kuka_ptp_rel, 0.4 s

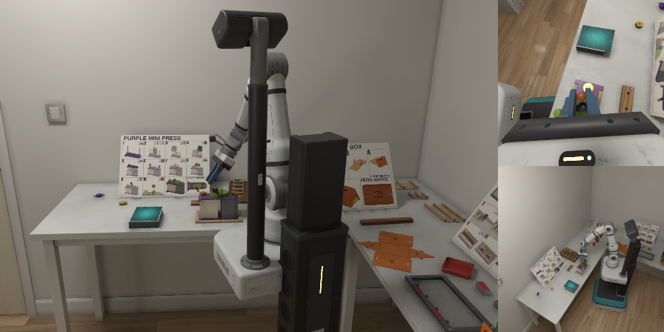R joints -2 10 133 50 49 53, 418 143 169, -1 58 -81, 100 2 0, 17. Torso joints 443. Base. Camera -1053 566 711, 88 -36 -30, -37 -93 1

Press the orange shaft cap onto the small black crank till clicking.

PTP_REL {A1 0.32, A2 0.14, A3 0.03, A4 -0.02, A5 0.04, A6 -0.35}
GRIP(0.5)
